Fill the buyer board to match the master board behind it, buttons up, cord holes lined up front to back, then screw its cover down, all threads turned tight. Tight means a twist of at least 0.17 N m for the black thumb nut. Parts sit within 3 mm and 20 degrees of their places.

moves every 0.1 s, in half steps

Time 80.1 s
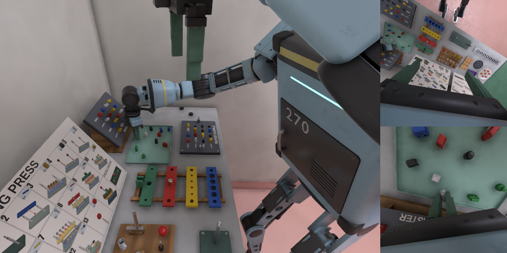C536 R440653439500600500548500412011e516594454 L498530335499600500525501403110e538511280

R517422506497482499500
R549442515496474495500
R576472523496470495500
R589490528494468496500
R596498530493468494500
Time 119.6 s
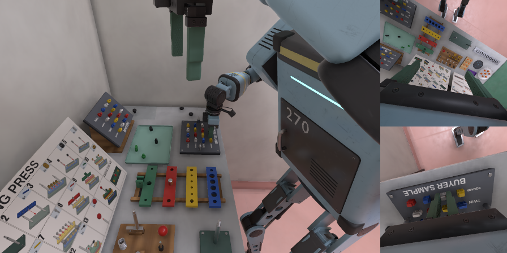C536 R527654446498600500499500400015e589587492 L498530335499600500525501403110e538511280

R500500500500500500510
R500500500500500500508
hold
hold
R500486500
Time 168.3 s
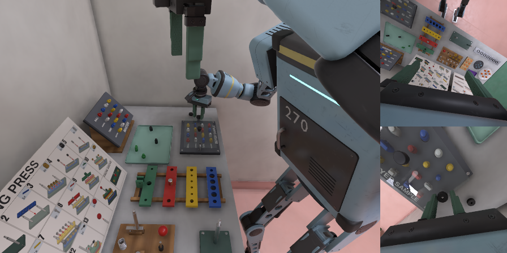C536 R514647475499600500412499548031e589612475 L498530337499600500525501403110e538510281

R502500499500462500500e506470530
R500500500500416500500
R500500500500390500500
R500500500500386500500
R502500499499386498500
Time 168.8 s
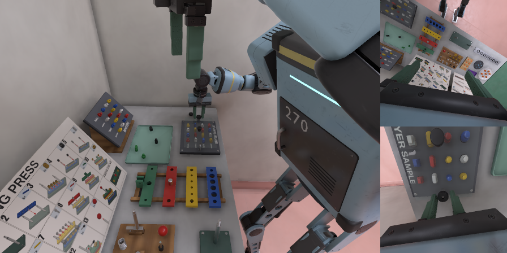C536 R514647475499600501403499475031e591600485 L498530337499600500525501403110e538510281

R502500499499386498500
R500500500500386500500
R500500500500386500500
R500500500500386500500
R500500500500386500500e489448526
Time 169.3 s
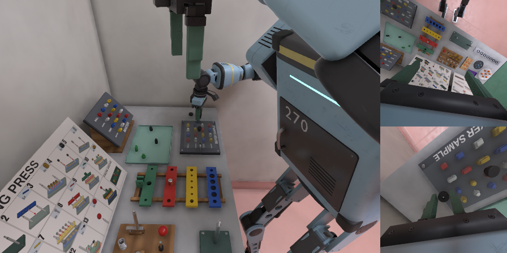C536 R514647475500600501477500403031e589587494 L498530337499600500525501403110e538510281

R500500500500384500500
R500500500500386500500
R500500500500386500500
R500500500500386500500
R500500500499386498500
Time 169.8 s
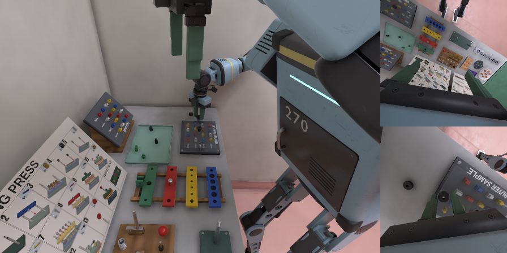C536 R514647475499600500576501435031e586575499 L498530337499600500525501403110e538510281

R501500502500386500500
R501500502500386500500
R502500499500386500500
R500500500500386500500e486470508
R500500500500386500500
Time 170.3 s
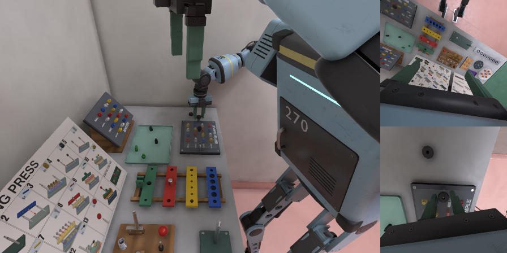C536 R514647475500600500593500537031e583568501 L498530337499600500525501403110e538510281

R500500500500384500500
R500500500500384500500
R500500500500386500500
R500500500500390500500
R500500500500426500500
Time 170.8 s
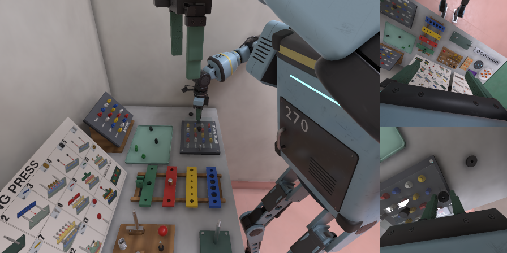C536 R514647475500600501511499599031e581563502 L498530337499600500525501403110e538510281

R500500500500470500500
hold
hold
R500500500500502500469
hold
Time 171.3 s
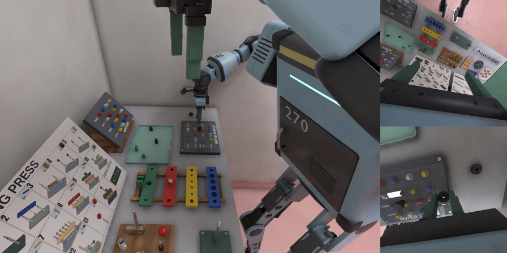C536 R514647475500600501498499600025e580563502 L498530337499600500525501403110e538510281

hold
hold
R500500500500502500500
R500500500500538500500e500500500
R500500500500586500500
R500500500500610500500
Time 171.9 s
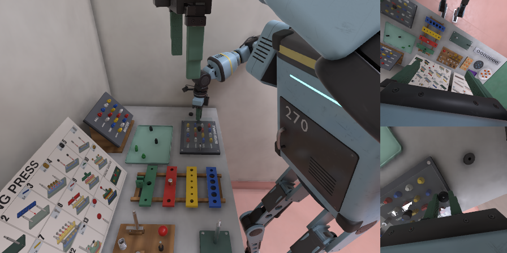C536 R514647475500600501539500592024e581564502 L498530337499600500525501403110e538510281

R500500500500614500500e507516497
R500500500500614500500
R500500500500614500500
R500500500500614500500e509516496
R500500500500614500500
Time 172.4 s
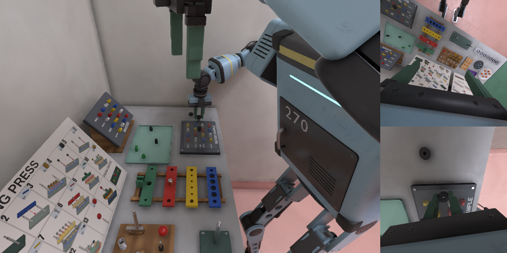C536 R514647475500600500600500508024e583569501 L498530337499600500525501403110e538510281

R500500500500616500500
R501498502500616500500
R501498502500614500500
R500498500500614500500
R500498500502614499500
